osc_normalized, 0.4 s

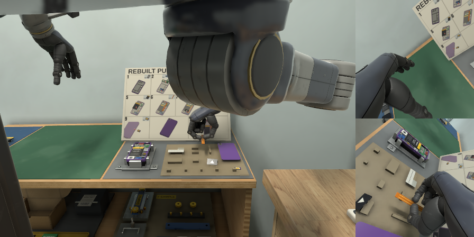R 548 -207 42, 0 0 -100, 6 100 0, 0, tips 17 36 106, 19 54 108, 7 44 71, -10 41 63, -21 40 57. L 490 189 271, 0 0 -100, -100 0 0, 96, tips 15 12 123, 21 -106 124, 4 -106 125, -13 -107 122, -28 -104 102. Base. Camera -192 -174 362, 95 6 -31, 5 -100 -3

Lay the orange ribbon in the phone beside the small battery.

[-0.163, 0.551, 0.030, -0.012, -0.007, 0.037, 1.00, 0.000, 0.000, 0.000, 0.000, 0.000, 0.000, 0.000, -0.001, 0.007, 0.000, 0.000, 0.006, 0.000, 0.000, 0.000, 0.000, 0.002, 0.000, 0.000, 0.000, 0.000, -1.00, 0.000, 0.000, 0.000, 0.000, 0.000, 0.000, 0.000, 0.000, 0.000, 0.000, 0.000, 0.000, 0.000, 0.000, 0.000, 0.000, 0.000, 0.000]
